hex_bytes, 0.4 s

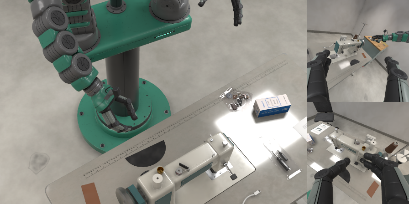R -34 1318 789, 68 63 -39, -41 -12 -90, 32, tips 0 -27 146, 12 22 147, -12 22 147. L 272 1242 1197, -31 29 -91, -90 -41 17, 126, tips 0 75 145, 12 -74 147, -12 -74 147. Camera 1690, 3 83 55, 100 -3 0

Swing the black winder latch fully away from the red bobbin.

84A8B1C7B72A6B86F8CD580084D80C80082780F80082780F800800800800800800000800800800800800800800800800
